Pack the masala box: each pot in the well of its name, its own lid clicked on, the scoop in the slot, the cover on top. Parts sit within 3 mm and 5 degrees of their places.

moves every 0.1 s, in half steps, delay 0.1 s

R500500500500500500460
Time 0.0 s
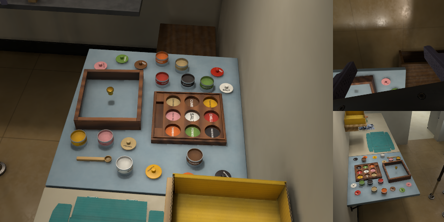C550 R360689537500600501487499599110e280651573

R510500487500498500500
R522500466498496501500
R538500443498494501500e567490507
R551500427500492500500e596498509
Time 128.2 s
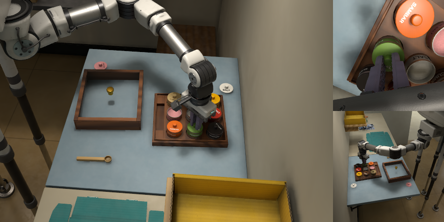C550 R528747441500600500431500572013e470675510

hold
R501508502
R500512500
R500510500
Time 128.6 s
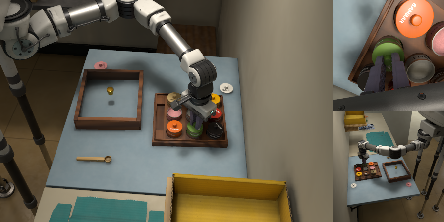C550 R528747441500600500431500572013e470675510

hold
hold
R500500500500500500524
hold
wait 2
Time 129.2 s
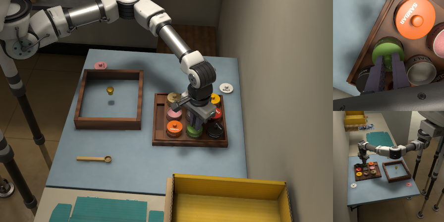C550 R528749441500600500431500572013e470676510

hold
hold
R501496502
R503482507
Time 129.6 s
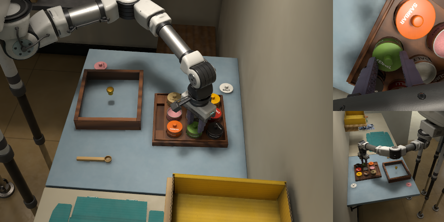C550 R528749441500600500431500572037e470676510

R510468517500502500500
R526474543500506500500
R542490573503510501500
R550498587500510500500
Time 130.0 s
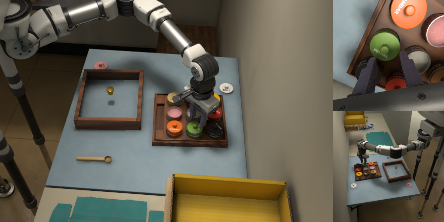C550 R531744446500600500432500574037e469674511

R552500586500510500500
R550500587500510500500
R550502587502512499500
R552502586502512499500
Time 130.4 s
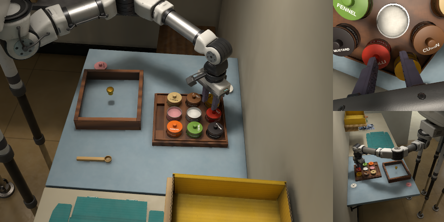C550 R542743465500600500438500579037e467676515

R552504586500510500500
R550508587499510498500
R549514585501510497500
R547526580502510499500
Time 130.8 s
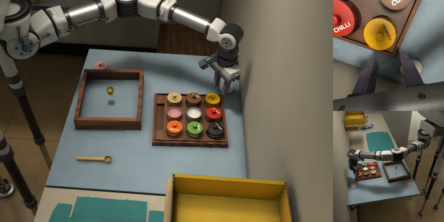C550 R553744484500600499445500584037e468679514

R543538571502510499500
R528544547502508499500
R514538522502506499500
R505522506
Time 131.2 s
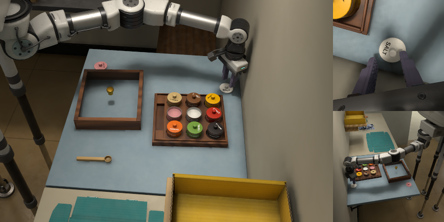C550 R561752498500600500451500587037e472685508

hold
hold
hold
R496510502
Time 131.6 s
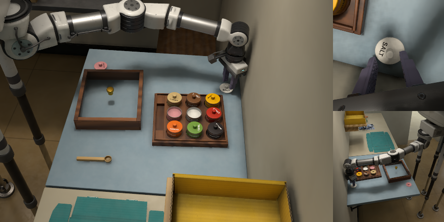C550 R562754499500600500452500588037e472687507

R495518502
R495522502
R498520501
R500514500
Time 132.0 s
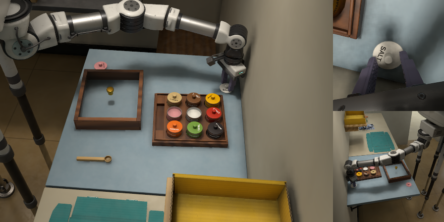C550 R561758500500600500452500588037e471688508

hold
hold
hold
R500500500500500500470
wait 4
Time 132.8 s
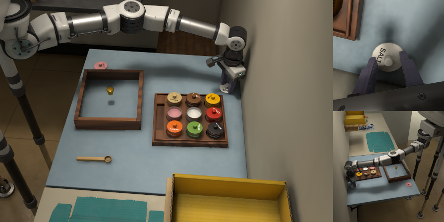C550 R561759500500600500452500588037e471689508

hold
hold
hold
R500488500
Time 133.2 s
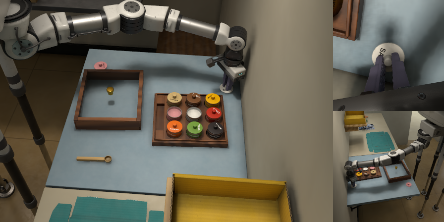C550 R561759500500600500452500588012e471689508

R499466498
R491440489
R480422476
R467426460
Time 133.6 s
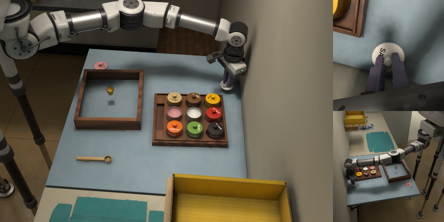C550 R560752499500600501452500588012e471685510

R452444442498500501500
R444468429
R438486420
R437498419
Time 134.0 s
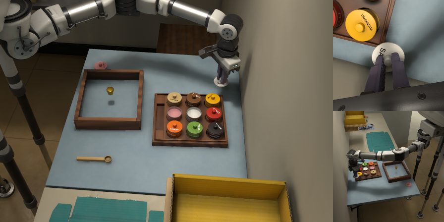C550 R551740487501600500452500588012e466676518

R435502419
R435502419
R439502422
R448506433
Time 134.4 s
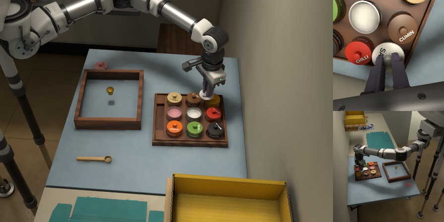C550 R537740470501600500452500588012e463673521

R460508450
R476508471
R491504489
hold
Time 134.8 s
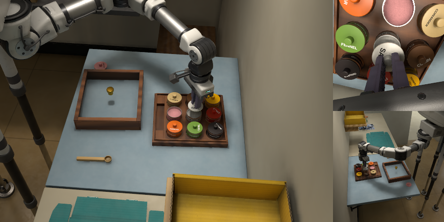C550 R528741459501600500452500588012e463673521

hold
R502512499
R502524499
R500532500
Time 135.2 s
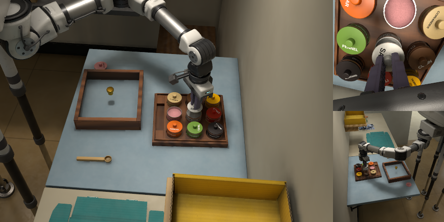C550 R528742458500600500452500588012e463673521

R500534500
R500538500
R500536500
R500528500
